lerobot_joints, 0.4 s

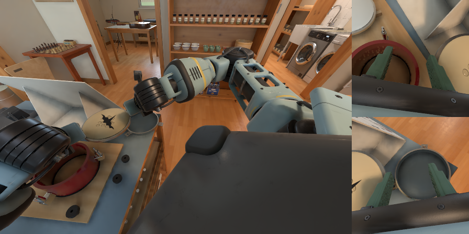R joints 129 60 -98 132 -137 86 90, 540 -284 142, 71 -20 -67, -26 -97 1, 60. L joints 106 9 -72 100 -150 92 66, 598 -46 141, 72 -13 -68, -19 -98 -2, 59. Torso joints 330. Base. Head -54 44. Camera 187 -67 455, 42 -59 -69, -81 -58 0
{"right_j1.pos": 129.1, "right_j2.pos": 60.2, "right_j3.pos": -97.7, "right_j4.pos": 132.3, "right_j5.pos": -136.6, "right_j6.pos": 85.5, "right_j7.pos": 90.1, "right_grip.pos": 54, "left_j1.pos": 105.6, "left_j2.pos": 8.7, "left_j3.pos": -71.8, "left_j4.pos": 99.9, "left_j5.pos": -150.0, "left_j6.pos": 92.0, "left_j7.pos": 66.4, "left_grip.pos": 54, "t1.pos": 330.1, "forward.pos": 0.0, "left.pos": 0.0, "turn_left.pos": 0.0, "pan.pos": -54.4, "tilt.pos": 43.8}

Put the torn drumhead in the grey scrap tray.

{"right_j1.pos": 129.0, "right_j2.pos": 59.8, "right_j3.pos": -97.4, "right_j4.pos": 132.5, "right_j5.pos": -136.5, "right_j6.pos": 84.3, "right_j7.pos": 90.3, "right_grip.pos": 57, "left_j1.pos": 105.4, "left_j2.pos": 8.1, "left_j3.pos": -71.6, "left_j4.pos": 100.2, "left_j5.pos": -149.6, "left_j6.pos": 91.0, "left_j7.pos": 66.5, "left_grip.pos": 56, "t1.pos": 330.1, "forward.pos": 0.0, "left.pos": -6.1, "turn_left.pos": -2.6, "pan.pos": -54.4, "tilt.pos": 43.8}
